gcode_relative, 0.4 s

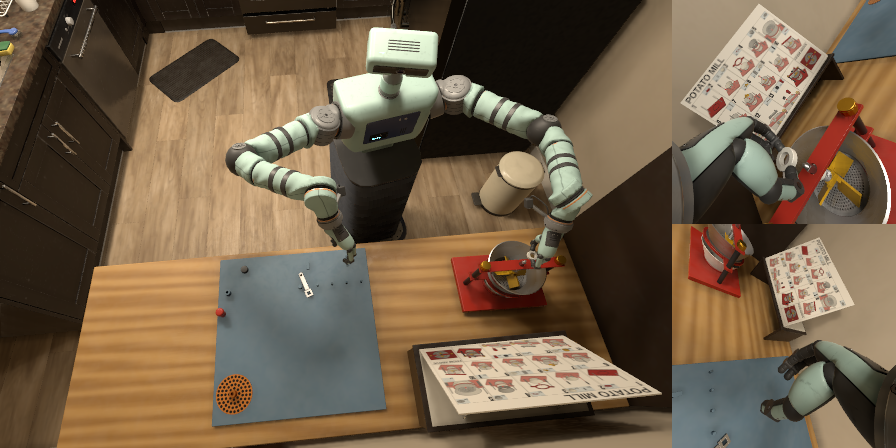R 507 -294 287, 3 -14 -99, 91 42 -4, 40, tips 13 13 104, 17 66 105, 3 65 105. L 662 221 253, 0 0 -100, -89 45 0, 13, tips 14 -21 91, 15 -56 91, 5 -38 54. Base. Camera 844 -395 1207, -41 11 -90, 28 96 -1

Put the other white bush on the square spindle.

T1 G91 G1 X0.3 Y-0.1 Z-0.2 A0.0 B0.0 C0.0 S39.8
T2 G91 G1 X1.2 Y-1.3 Z-19.2 A0.0 B0.0 C-0.4 S0.0
